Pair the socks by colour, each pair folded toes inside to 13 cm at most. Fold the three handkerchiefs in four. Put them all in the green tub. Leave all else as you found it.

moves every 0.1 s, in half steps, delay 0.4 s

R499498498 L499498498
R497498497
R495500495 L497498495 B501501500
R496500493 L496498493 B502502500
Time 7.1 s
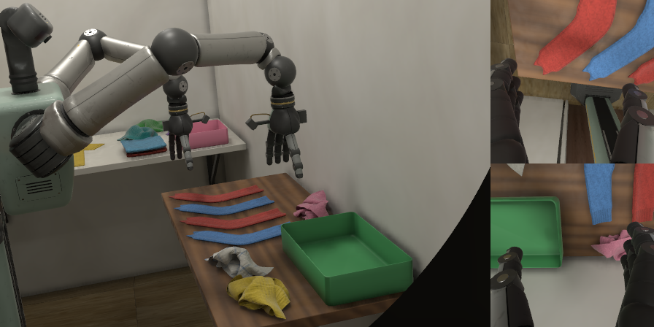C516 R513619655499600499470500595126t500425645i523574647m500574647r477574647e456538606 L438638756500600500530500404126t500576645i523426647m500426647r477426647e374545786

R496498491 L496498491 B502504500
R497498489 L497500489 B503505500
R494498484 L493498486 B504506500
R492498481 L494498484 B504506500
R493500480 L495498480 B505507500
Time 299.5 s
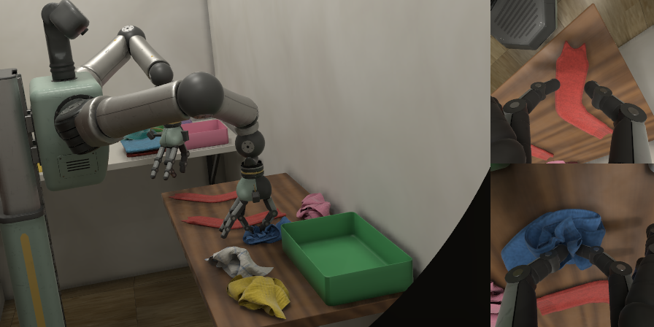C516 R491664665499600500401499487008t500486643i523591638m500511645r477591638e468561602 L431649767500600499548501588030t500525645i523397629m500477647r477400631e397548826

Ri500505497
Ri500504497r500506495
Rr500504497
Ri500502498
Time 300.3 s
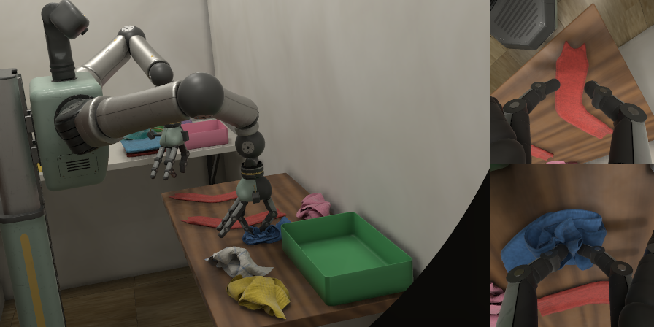C516 R491664665499600500401499487009t500486644i523596635m500512646r477599632e468562602 L431649767500600499548501588030t500525645i523397629m500477647r477400631e397548826

R492500500
R488500499t500497501i500503497m500503501r500502498
R486498498t500493501i500502498m500506501
R488498499t500492501i500502498m500507501
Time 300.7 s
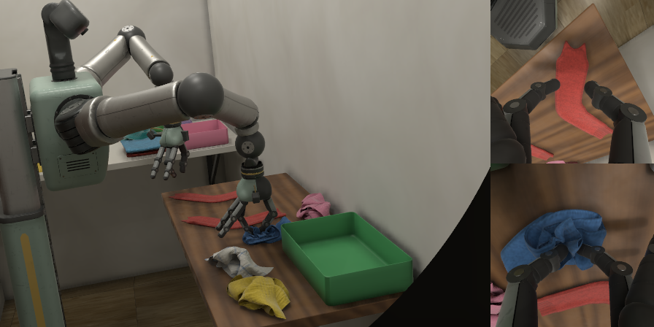C516 R491664665499600500401499487009t500486644i523600632m500512646r477600631e468562602 L431649767500600499548501588030t500525645i523397629m500477647r477400631e397548826

Rt500493500i500503497m500505500
Rt500495500m500503500
Rt500496500m500502500
hold
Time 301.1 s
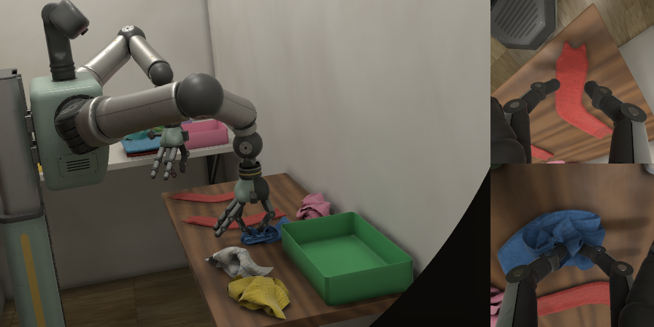C516 R488664665499600500401499487016t500482645i523600631m500516646r477602630e468562602 L431649767500600499548501588030t500525645i523397629m500477647r477400631e397548826

hold
R498498499t500499500
Rt500500501
R498500499t500501500
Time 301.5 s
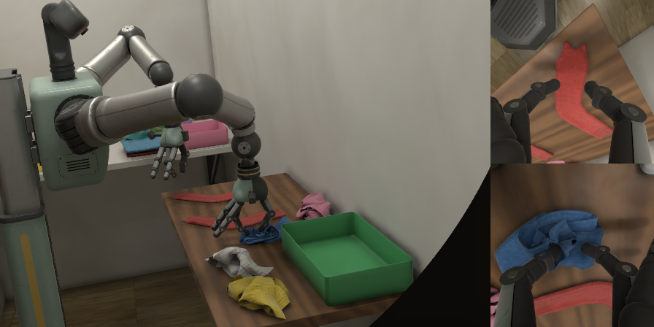C516 R488664665499600500401499487025t500476645i523601631m500519646r477602629e468562602 L431649767500600499548501588030t500525645i523397629m500477647r477400631e397548826

R498504499
R490504499t500501500
R480500499t500501500
R474500497
R472500497t500502500
R470500496
R472500497
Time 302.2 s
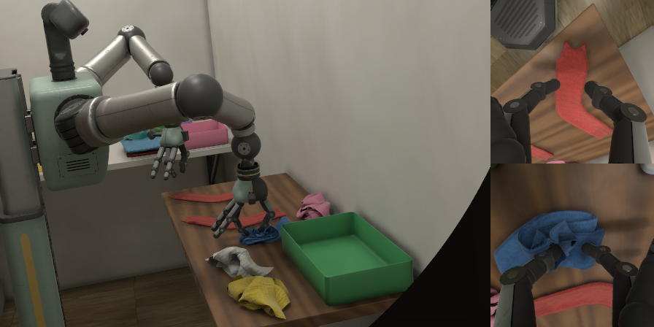C516 R487665665499600501401500487024t500477645i523601631m500519646r477602629e468562601 L431649767500600499548501588030t500525645i523397629m500477647r477400631e397548826

R472500497m500500501
R472500497t500501500
R472500497
R472500497t500501500
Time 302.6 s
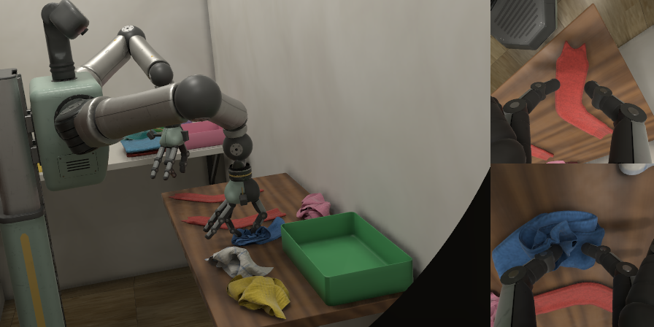C516 R481665665500600501401500487023t500479645i523601631m500519646r477602629e467563599 L431649767500600499548501588030t500525645i523397629m500477647r477400631e397548826

R472500497
R472500497m500501500
R480500499t500501500
hold
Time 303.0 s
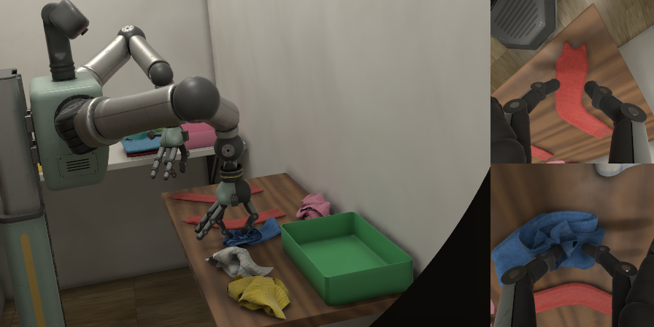C516 R476665664500600501401500487022t500479645i523601631m500519647r477602629e466563598 L431649767500600499548501588030t500525645i523397629m500477647r477400631e397548826

hold
hold
R496486499
R494470498t500499500m500502499e494480500
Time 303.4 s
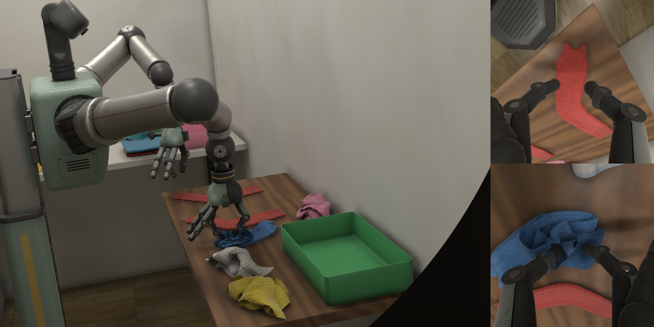C516 R471665664500600501401500487022t500479645i523601631m500519647r477602629e466563597 L431649767500600499548501588030t500525645i523397629m500477647r477400631e397548826

R490462499500508500500t500495500m500505499
R481460501500516500500t500498500m500501500
R470466503500518500500t500496500m500503500
R468476504498518499500t500494500m500505500
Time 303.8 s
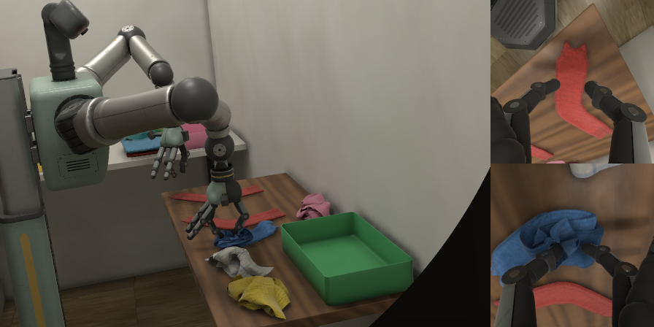C516 R471662664500600501401500487023t500479645i523601631m500520647r477602629e465561597 L431649767499600499548501588030t500525645i523397629m500477647r477400631e397548826

R477488502498512499500t500492500m500508500
hold
R498498499
hold
